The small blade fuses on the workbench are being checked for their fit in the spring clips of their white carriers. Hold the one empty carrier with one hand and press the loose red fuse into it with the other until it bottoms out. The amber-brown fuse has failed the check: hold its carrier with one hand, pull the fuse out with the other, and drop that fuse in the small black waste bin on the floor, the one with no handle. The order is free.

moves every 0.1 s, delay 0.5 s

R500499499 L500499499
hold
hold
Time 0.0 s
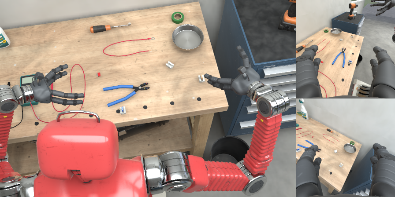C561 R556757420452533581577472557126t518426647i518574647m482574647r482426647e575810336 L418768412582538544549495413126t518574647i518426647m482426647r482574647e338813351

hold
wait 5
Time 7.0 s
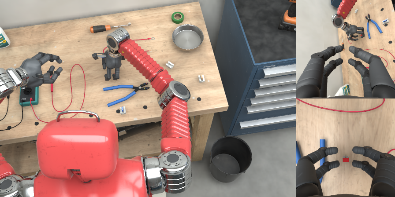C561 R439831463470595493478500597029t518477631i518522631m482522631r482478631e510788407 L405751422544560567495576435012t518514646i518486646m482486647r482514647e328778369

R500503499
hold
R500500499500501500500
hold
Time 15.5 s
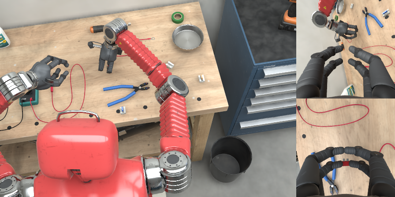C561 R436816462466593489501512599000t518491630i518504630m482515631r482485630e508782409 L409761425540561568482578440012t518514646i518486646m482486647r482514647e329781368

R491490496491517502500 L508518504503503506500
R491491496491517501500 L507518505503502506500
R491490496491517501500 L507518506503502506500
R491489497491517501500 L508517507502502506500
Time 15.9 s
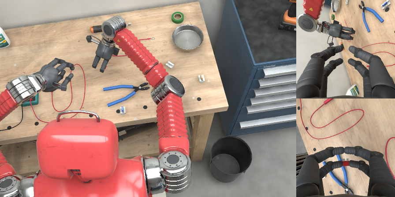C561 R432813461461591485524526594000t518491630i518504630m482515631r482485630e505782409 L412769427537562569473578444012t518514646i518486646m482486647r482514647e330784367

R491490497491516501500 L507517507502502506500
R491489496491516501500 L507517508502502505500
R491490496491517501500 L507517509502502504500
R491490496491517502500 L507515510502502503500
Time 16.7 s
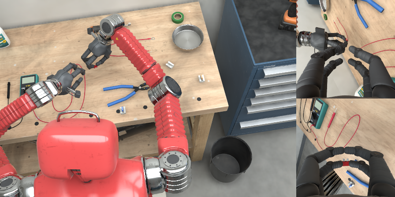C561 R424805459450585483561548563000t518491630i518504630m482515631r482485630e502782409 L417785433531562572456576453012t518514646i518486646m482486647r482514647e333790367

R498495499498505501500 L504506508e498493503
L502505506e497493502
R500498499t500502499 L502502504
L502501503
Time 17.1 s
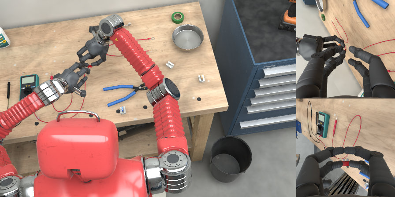C561 R420802458444582485572557541000t518491630i518504630m482515631r482485630e501784408 L420791439530562572453576454012t518514646i518486646m482486647r482514647e336793368

L501500501
hold
hold
hold
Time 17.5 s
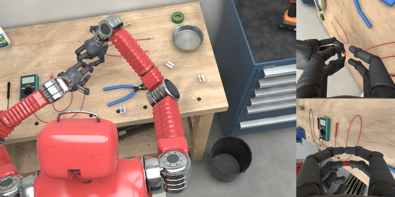C561 R419801458442581487574559532000t518491630i518504630m482515631r482485630e500785408 L422795442530562572453575454012t518514646i518486646m482486647r482514647e336792369

L502501502
L503503505501500499500
Rt500501499 L504505508
L503506508
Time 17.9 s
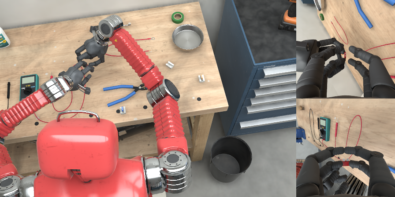C561 R419801458442581487574559533000t518491630i518504630m482515631r482485630e500785408 L423796444530562572453576454012t518514646i518486646m482486647r482514647e337792369

L503506507
L503504505501500500500
L502503504
L502501502
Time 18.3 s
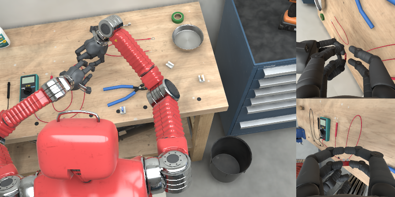C561 R419801458442581487574559533000t518491630i518504630m482515631r482485630e500785408 L423797445531562572453576455012t518514646i518486646m482486647r482514647e337792369

L501499501
hold
hold
hold
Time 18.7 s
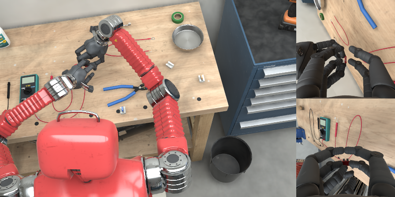C561 R419801458442581487574559533000t518491630i518504630m482515631r482485630e500785408 L425800448531561573454577455012t518514646i518486646m482485647r482514647e339793370

Lm500518491r500482491
Lm500519491r500481491
Lm500518491r500482491
Lm500518490r500482490
hold
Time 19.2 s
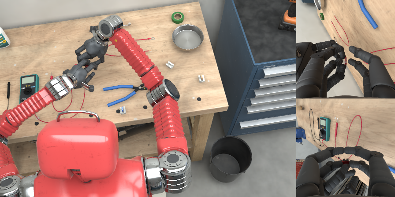C561 R419801458442581487574559533000t518491630i518504630m482515631r482485630e500785408 L425800449531561573454577456012t518514646i518486646m482485647r482514647e339794370

hold
hold
hold
hold
Rt500499500i500500499m500499499r500502499
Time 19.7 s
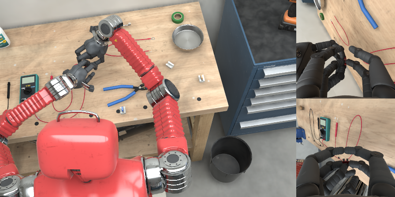C561 R419800458442581487574559533000t518491630i518504630m482514630r482485630e500785408 L425800449531561573454577456012t518515647i518486646m482492644r482508644e339794370

Rt500490502i500511501m500506500r500495500
Rt500482501i500523501m500514500r500488500
Rt500480500i500525501m500516501r500486500
Rr500489500
hold
Rt500499500m500502500
hold
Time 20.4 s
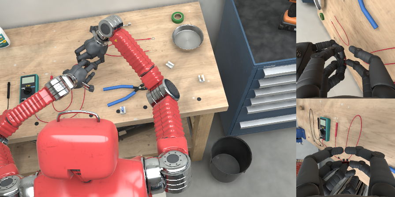C561 R419800458442581487574559533001t518489630i518506630m482515630r482484631e500785408 L425800449531561573454577456012t518514646i518486646m482492643r482508643e339794370

hold
hold
R499499500 L501499498
R498499503 L502498497
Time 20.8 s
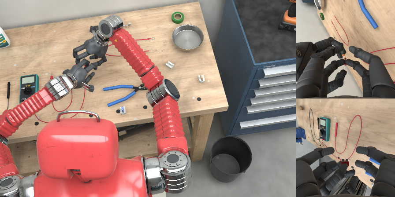C561 R419801458442581487574559533044t518469630i518530631m482530631r482470631e500785408 L425800449531561573454577456012t518514646i518486646m482492643r482508643e339794370

R497498507 L502497495
R497495510 L502496493
R498490514 L502495490
R501485518 L502493487
R504481521 L502491486
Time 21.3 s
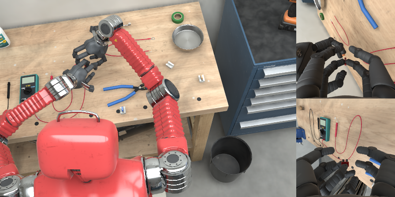C561 R419801458442581487574559533045t518469631i518531631m482530631r482470631e500785408 L425800449531561573454577456012t518514646i518486646m482492643r482508643e339794370

R505480520 L501490486
R503485514 L500493489
R502491507 L500496494
hold
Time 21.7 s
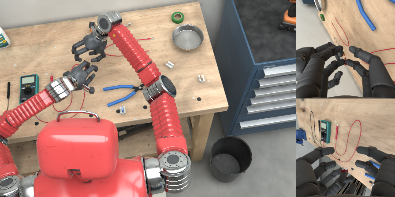C561 R418799464442580486574559533045t518469631i518531631m482530631r482470631e497781409 L426799446531561573454577456012t518514646i518486646m482492643r482508643e339794370

hold
hold
Rt500499502i500501502m500502502r500498502
Rt500490510i500511510m500511510r500489510
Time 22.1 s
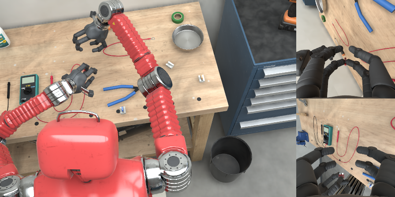C561 R420792471442580486574559533045t518469631i518531631m482530631r482470631e493769411 L426796441531561573454577456012t518514646i518486646m482492643r482508643e338793370

Rt500476516i500526516m500527516r500473516
Rt500467514i500532514m500532514r500468514
Rt500471506i500527506m500527506r500473506
Rt500481500i500519500m500519500r500481500
Rt500490498m500510499r500490499
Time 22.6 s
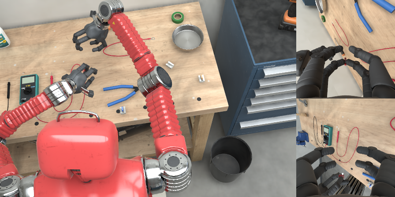C561 R420792471442581487574559533046t518469631i518531631m482531631r482469631e493769411 L426796441531561573454577456012t518514646i518486646m482492643r482508643e338793370

hold
Ri500501500
Rt500501500i500499500r500501500
R507500500502499500500t500509500i500496500m500496500r500505500 L502496499498500498500
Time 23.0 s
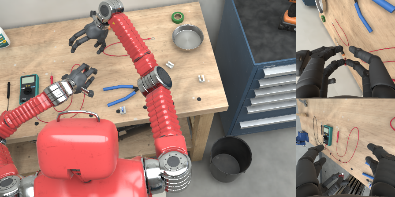C561 R420792471442581487574559533112t518436648i518564648m482564648r482436647e493769411 L426796441531561573454577456012t518514646i518486646m482492643r482508643e338793370

R518503501505499500500t500513500i500492500m500492500r500508500 L504494499496500496500
R532507502509498499500t500511500i500490500m500490500r500510500 L507490500493501493500
R544510502513497499500t500508500i500490500m500490500r500510500 L509487500490502490500
R551512502515497499500t500505500i500490500m500490500r500510500e549532493 L510484500488502488500
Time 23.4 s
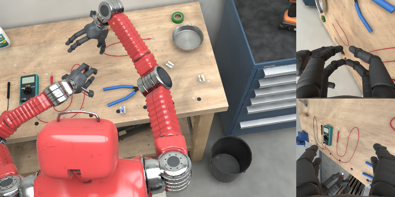C561 R420792471442581487574559533126t518426646i518574646m482574647r482426646e493769411 L426796441531561573454577456012t518514646i518486646m482492643r482508643e338793370

R554513502516497499500t500504500i500490500m500489500r500511500e550531489 L510484500487502488500e509497509
R554512503516496499500t500504500i500489500m500489500r500511500e549526486 L511485500487502488500
R554513503516496499500t500505500i500489500m500489500r500512500 L510485500487502488500
R553513503515497500500t500506500i500489500m500489500r500511500 L510484500487502488500
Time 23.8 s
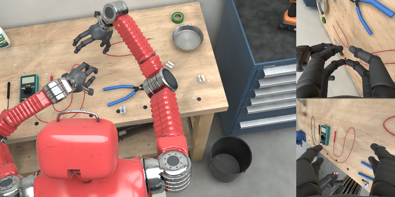C561 R424793472443581490574557536115t518437647i518568647m482568647r482432647e500774411 L427795441533563570456576453012t518514646i518486646m482492643r482508643e339792371

R553513503515497500500t500507500i500488500m500489500r500512500 L510484500487502488500
R554513504516497499500t500508500i500488500m500489500r500512500 L511484500487502487500
R553513503516497499500t500508500i500488500m500489500r500512500e542515473 L511485500488502487500
R555514503516496499500t500509500i500489500m500488500r500512500e541514470 L510485500488502487500
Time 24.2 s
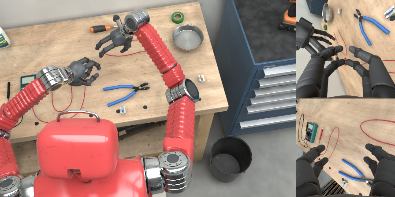C561 R448800473445583508573543553093t518444647i518554647m482554647r482447647e521786407 L432789441547568556468572438012t518514646i518486646m482492643r482508643e342790374

R554513503515496499500t500508500i500488500m500488500r500512500e538511470 L510486500488502488500
R554515504515497499500t500509500i500495500m500494500r500505500 L510486500487502488500
R552517503516497499500t500510500i500495500m500495500r500505500 L511485500487502488500
R544519502514497499500t500511500i500497500m500496500 L510487500489502489500
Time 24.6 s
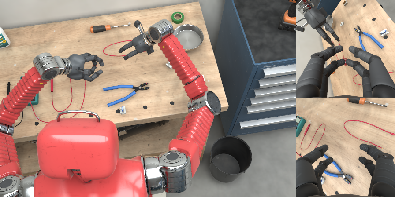C561 R467805474445581522571531563074t518451647i518542647m482542647r482459647e541793397 L436784441558569543477565427012t518514646i518486646m482492643r482508643e346789378

R533521501510498500500t500501499m500497499 L508489500490501491500
R518521501505499500500t500504499i500491498m500491498r500508498 L505492500493501493500
R507520500t500503500i500499500m500499500r500501500 L504493500495501494500
R501514500r500499500 L503495499497500496500
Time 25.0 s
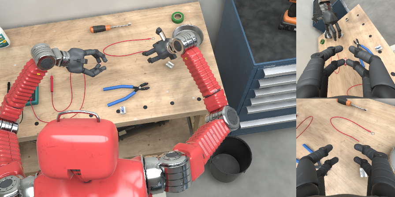C561 R493812476446574539568512572048t518463647i518527647m482528647r482474647e557798384 L441777440573563526486551415012t518514646i518486646m482492643r482508643e351789380

R500505499t500499500i500502500m500502500r500498500
Rt500502500i500502500m500501500r500498500 L500498499500500500500
Ri500501500m500501500 L500499499
hold
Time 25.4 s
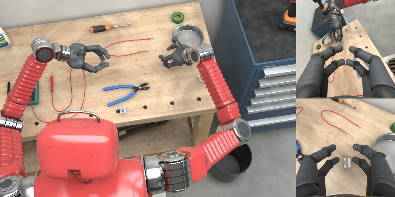C561 R507820477445568548566500575037t518470646i518524647m482523646r482477646e565800373 L445773440581557516490540409012t518514646i518486646m482492643r482508643e354789382

R500502499
R500508499
R500513500
R500513500501499500500
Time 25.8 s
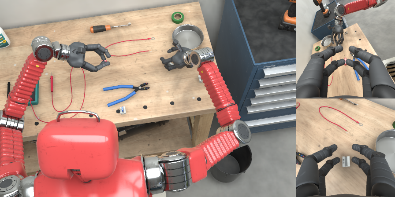C561 R507824477445569548566500575033t518474646i518523646m482523646r482477646e565802373 L446772440583554514491538408012t518514646i518486646m482492643r482508643e355789382

R500510499
R500508499
R500505499e496506498
R500503499
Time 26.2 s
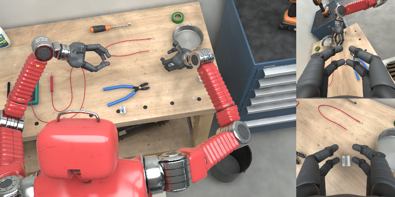C561 R507827477445569548566500575032t518476647i518524646m482524646r482476646e565802372 L446772440583554514491538408012t518514646i518486646m482492643r482508643e355789382

R500502499
hold
hold
hold
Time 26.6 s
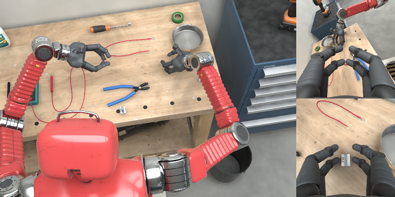C561 R507831477445568548565499576032t518476647i518524646m482524646r482476646e564804371 L446772440583554514491538408012t518514646i518486646m482492643r482508643e355789382

Rt500504500i500497500m500496500r500503500
Rt500505500i500495500m500495500r500504500
Rt500505500
Rt500501500i500499500m500499500r500501500
Rt500508497i500489496m500489496r500511497
Rt500515494i500478491m500478491r500521492
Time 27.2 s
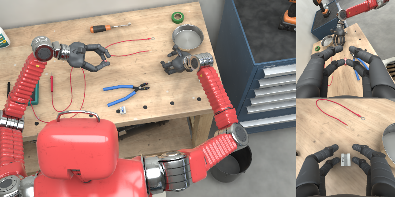C561 R507832477445568548565500576032t518476647i518524646m482524646r482476646e563805371 L446772440583554514491538408012t518514646i518486646m482492643r482508643e355789382

Rt500519492i500473488m500473487r500527488
Rt500511496i500484493m500476490r500523490
Rt500489504i500514506m500502501r500499501
Ri500515506m500502501
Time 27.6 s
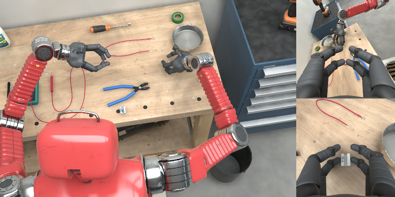C561 R507832477445568548565499576022t518481646i518520646m482520646r482480646e563805371 L446772440583554514491538408012t518514646i518486646m482492643r482508643e355789382

Ri500513505m500502501r500499501
Rt500482502i500511502m500483495r500516496
Rt500469502i500516502m500481493r500519492
Rt500470502i500521503
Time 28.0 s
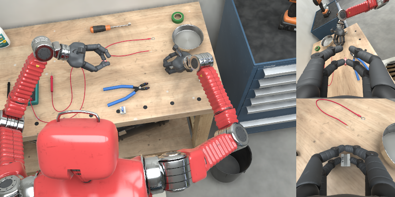C561 R507832477445568548565500576000t518493642i518504640m482517645r482483645e563805371 L446772440583554514491538408012t518514646i518486646m482492643r482508643e355789382

Rt500479501i500521502m500484493r500518492
Rt500487500i500522500m500483493
Rt500489500i500522499
Rt500490500i500520498
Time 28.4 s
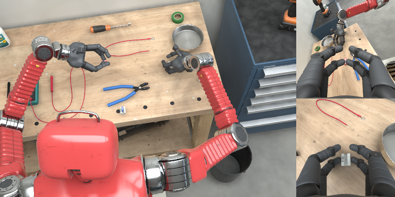C561 R507832477445568548565500576019t518482646i518517646m482519647r482481647e563805371 L446772440583554514491538408012t518514646i518486646m482492643r482508643e355789382

Rt500491500i500515498
Rt500491499i500511499
Rt500491499i500508499
hold
